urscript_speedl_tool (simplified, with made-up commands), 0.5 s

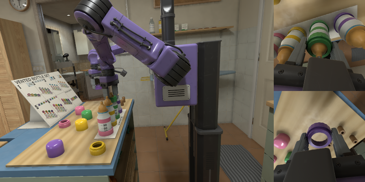R -291 201 1087, -1 100 0, 74 0 67, 56. L -153 218 798, 0 100 0, 52 0 86, 57. Base. Camera 344, -2 23 97, 100 8 0

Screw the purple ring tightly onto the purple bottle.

right: speedl(in_tool([-0.051, -0.017, -0.061, 0.01, 0.00, -0.09]), a=5)
right: rq_move(131)
left: speedl(in_tool([0.001, 0.000, 0.001, 0.00, 0.01, 2.13]), a=5)
left: rq_move(129)
set_base([0.000, 0.000, 0.000])
